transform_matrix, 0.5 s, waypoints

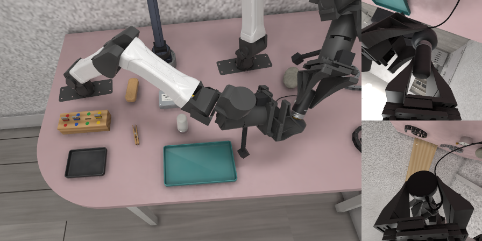R 400 303 136, -4 99 -15, -87 -11 -48, 64. L 374 333 191, 71 -45 -54, 36 89 -27, 32. Camera 668 12 710, -50 2 -87, 15 99 -7
right matrix: 0.493 -0.869 -0.043 0.400 -0.109 -0.111 0.988 0.303 -0.863 -0.482 -0.149 0.136; gripper: 0.064
left matrix: -0.609 0.359 0.707 0.374 0.003 0.892 -0.451 0.333 -0.793 -0.273 -0.545 0.191; gripper: 0.032

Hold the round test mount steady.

right matrix: 0.495 -0.867 -0.046 0.399 -0.107 -0.114 0.988 0.304 -0.862 -0.484 -0.149 0.136; gripper: 0.059
left matrix: -0.058 0.854 0.517 0.368 0.624 0.435 -0.649 0.328 -0.779 0.285 -0.558 0.191; gripper: 0.055
